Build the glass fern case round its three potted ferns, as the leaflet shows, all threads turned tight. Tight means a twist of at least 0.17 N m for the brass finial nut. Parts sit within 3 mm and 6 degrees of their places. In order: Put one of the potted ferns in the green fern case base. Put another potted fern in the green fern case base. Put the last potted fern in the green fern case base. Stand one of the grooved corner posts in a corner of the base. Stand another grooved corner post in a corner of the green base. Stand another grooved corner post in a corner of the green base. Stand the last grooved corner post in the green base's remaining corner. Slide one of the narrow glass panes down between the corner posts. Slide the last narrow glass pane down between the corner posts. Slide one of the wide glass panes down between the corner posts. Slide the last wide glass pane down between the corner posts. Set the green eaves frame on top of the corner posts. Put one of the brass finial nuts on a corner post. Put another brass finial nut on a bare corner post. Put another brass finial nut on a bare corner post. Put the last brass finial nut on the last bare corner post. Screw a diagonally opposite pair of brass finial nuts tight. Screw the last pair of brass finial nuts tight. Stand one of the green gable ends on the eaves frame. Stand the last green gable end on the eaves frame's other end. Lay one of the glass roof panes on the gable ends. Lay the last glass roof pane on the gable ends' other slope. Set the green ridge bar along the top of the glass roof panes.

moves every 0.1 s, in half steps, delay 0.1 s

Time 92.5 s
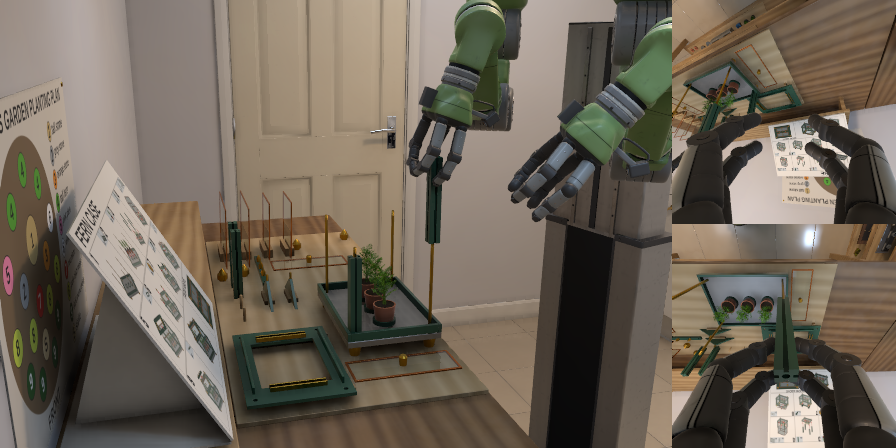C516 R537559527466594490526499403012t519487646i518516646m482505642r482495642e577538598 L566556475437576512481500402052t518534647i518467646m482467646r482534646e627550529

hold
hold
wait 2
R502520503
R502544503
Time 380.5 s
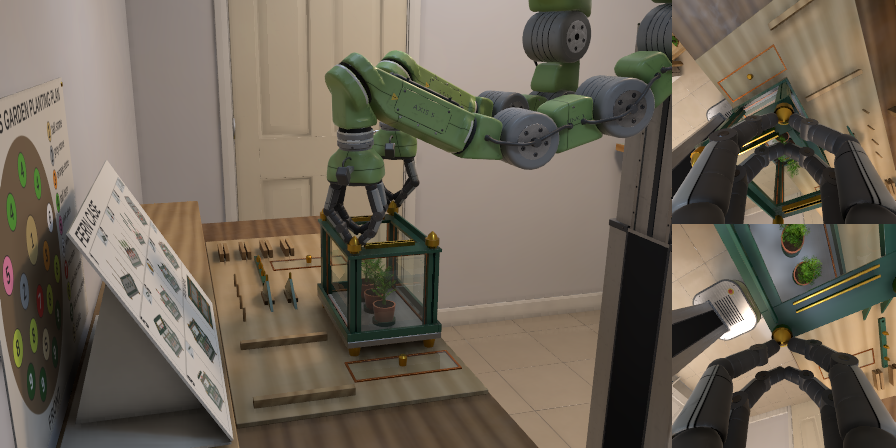C516 R529583587501600509401500516008t517487645i518512645m482506644r482494644e591543620 L508583524503600508404500530011t519513646i518485647m482494644r482507644e579544533

R503504490500480500500t501490502i500511502r500485503 L500500497501480502500t500502500i500498500m500498500r500502500
R499504496502462499500t502491502i500511502 L499500498500464500500t500503500i500497500m500498500r500502500e506490501
R494500499500440500500t501496500i500508501 L497500500500442500500t500507500i500492500m500490501r500508501
R492498499499416498500t501500500i500502500 L493500500500416500500t500507500i500492500m500488502r500510502
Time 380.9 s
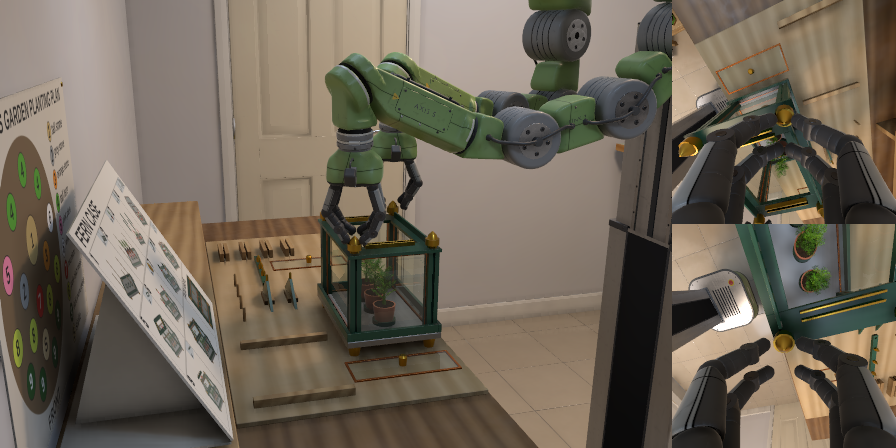C516 R528584585499600509401500488031t519476647i518524647m482521647r482479647e591543620 L507583523500600509400500503019t519517646i518482647m482490644r482511644e580543533

R490500497500398500500t500502500i500499500 L490498500500398500500t500504501i500496500m500489502r500509502
R488496494498390501500i500497500 L489496498500392500500r500506502
R491498491500390500500e502486503 L491496494500390500500i500501500
R495498489500390500500e501490502 L493496490500390500500m500498501r500502501
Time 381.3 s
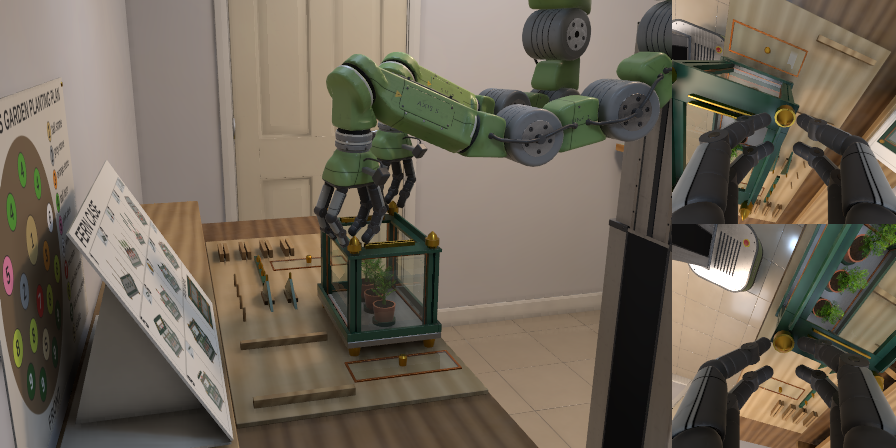C516 R525584584493600506440501420028t519478647i518522647m482521647r482479647e592541620 L504583523494600507428500430027t519521647i518478647m482480646r482520646e581542533

R498500487500390500500e500500503 L495498489500390500500
R500500486499390498500e497508500 L496498488498390501500r500501500
R502500486499390498500e496504501 L501500487500390500500
R510500486499390498500e498504501 L504500488500390500500
